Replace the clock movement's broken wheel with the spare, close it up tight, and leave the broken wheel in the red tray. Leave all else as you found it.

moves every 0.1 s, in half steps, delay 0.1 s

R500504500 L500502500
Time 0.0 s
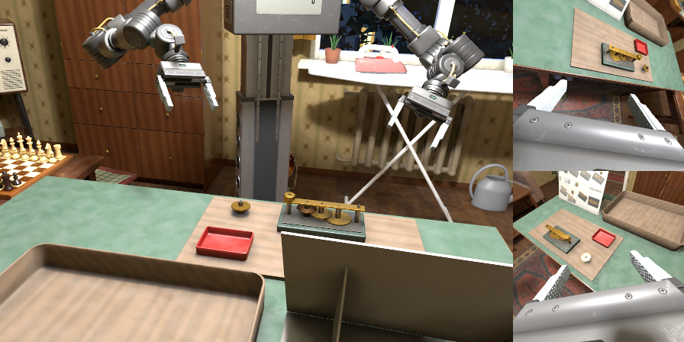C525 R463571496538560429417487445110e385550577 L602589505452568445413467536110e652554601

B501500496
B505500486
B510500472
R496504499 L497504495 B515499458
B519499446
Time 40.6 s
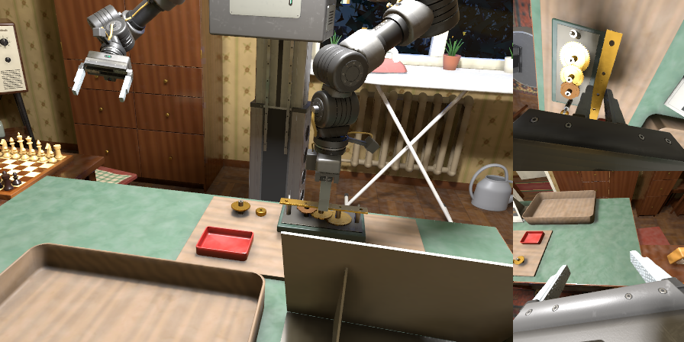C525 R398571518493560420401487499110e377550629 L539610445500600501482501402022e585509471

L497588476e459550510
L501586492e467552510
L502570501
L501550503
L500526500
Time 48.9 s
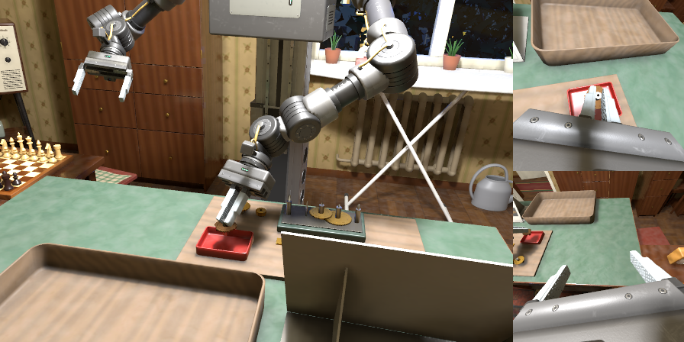C525 R398571518493560420401487499110e377550629 L486615437457566438417500556011e575540481

L499538502
L499528502
L500516500
L500506500500500500525
L500504500
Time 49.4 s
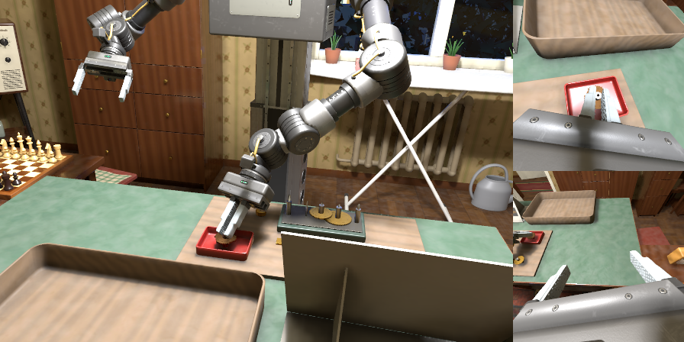C525 R398571518493560420401487499110e377550629 L486622437457566438417500557011e572543483

hold
hold
hold
hold
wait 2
L501474503
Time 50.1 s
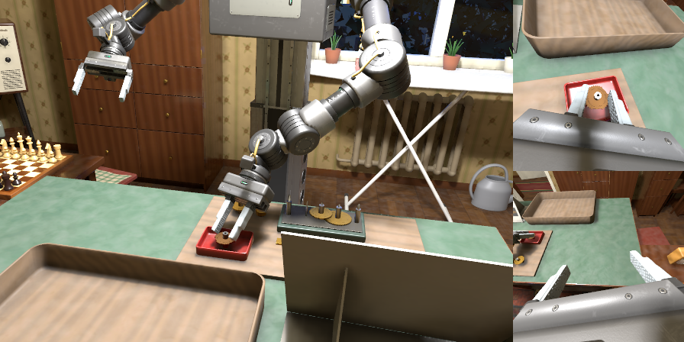C525 R398571518493560420401487499110e377551629 L486622437457566438417500557036e572543483

L503446509502502501508e526458477
L508440539503506499500e538458479
L514456574503508499500
L518478599503510499500
L518494605503510499500
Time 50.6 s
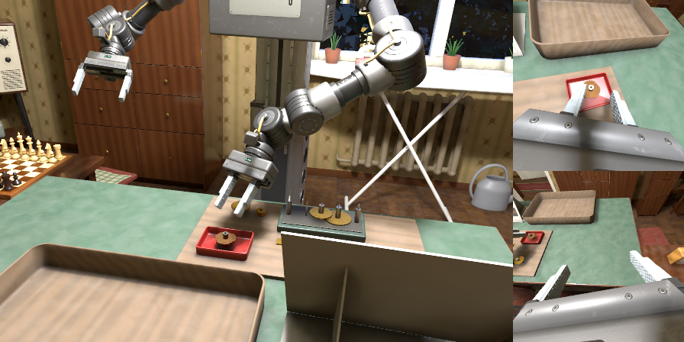C525 R398571518493560420401487499110e377551629 L488611447455567440420500560044e579538480

L518504611503510497500
L517506609503510497500
L516522587503508499500
L512538561
L507536532500502500500
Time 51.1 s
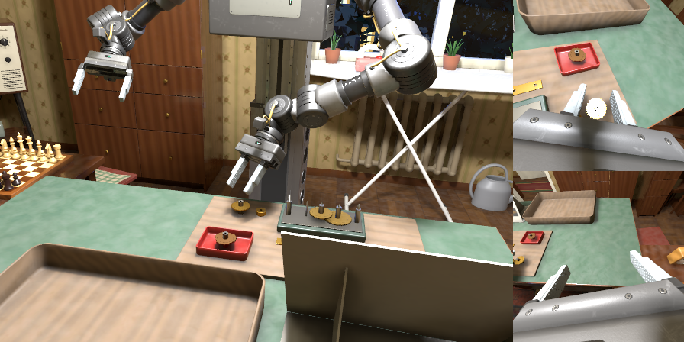C525 R398571518493560420401487499110e377551629 L492613472452569446425500566044e585540482

hold
L499508502
hold
hold
hold
L499526502500500500486
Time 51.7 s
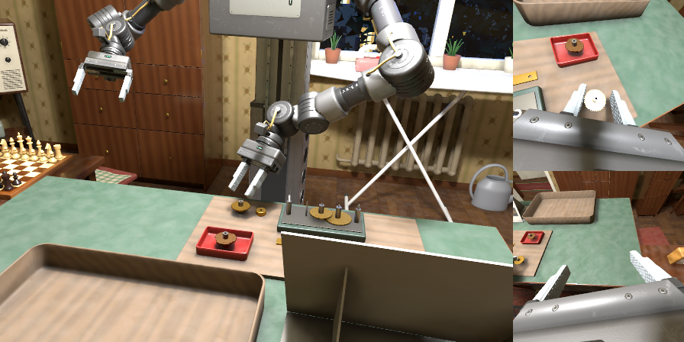C525 R398571518493560420401487499110e377551629 L493616474452569446425500566044e584542483

L499548502e484514505
L501544503
L500520500
hold
L500504500
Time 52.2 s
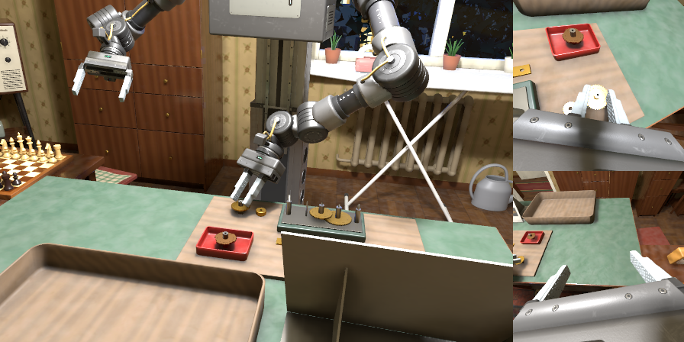C525 R398571518493560420401487499110e377550629 L492623474452569446425500566030e582545485

L500504500501500498477
L500502500
hold
hold
hold
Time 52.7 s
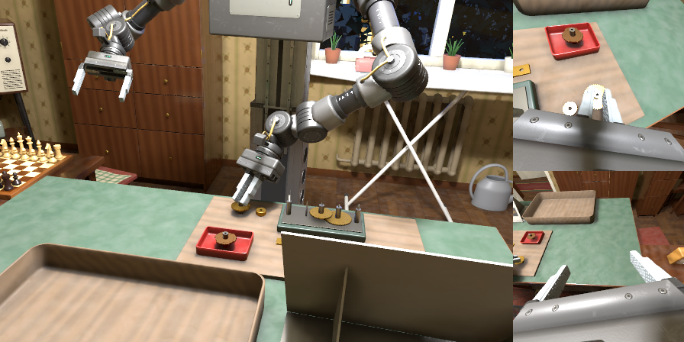C525 R398571518493560420401487499110e377550629 L492623474452569446425500566012e581545485

hold
L500502500500500500495
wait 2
L500482500
L500456500
L503428499499492502500
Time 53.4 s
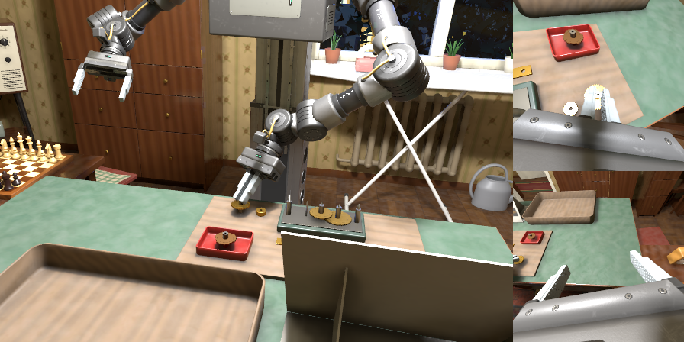C525 R398571518493560420401487499110e377551629 L492621474452569446425500566011e582545484

L511412497500484500500
L539414490500480500500
L573430477500478500500
L602462470500476500500
L618488467500476500500
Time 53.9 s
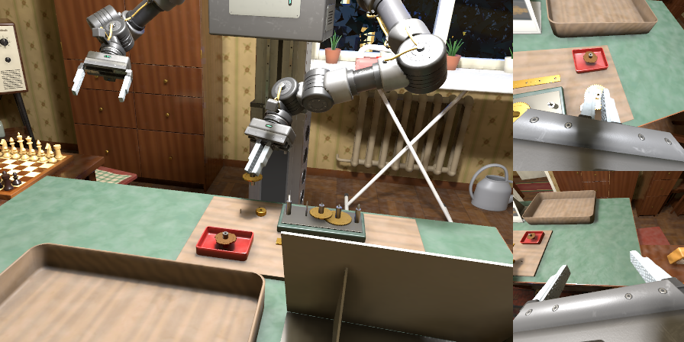C525 R397571518493560420401487499110e377551629 L502601472460569440416500555011e593540483

L621502466500476500500
L616508468500478500500e573450507
L595526474498482499500e548468507
L567540482498488499500e525486506
L537536491
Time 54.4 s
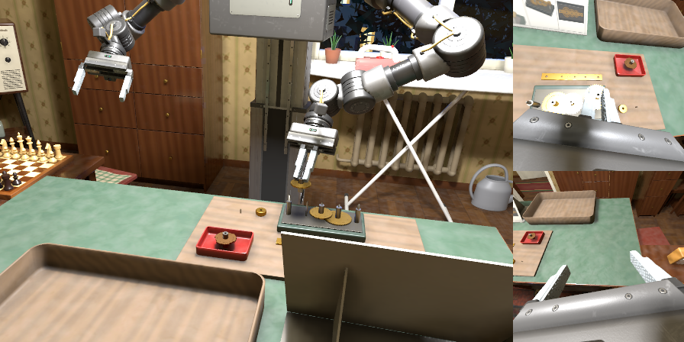C525 R398571518493560420401487499110e377551629 L529603464472569434408500539011e612531486

hold
L502506501500498500500
hold
hold
hold
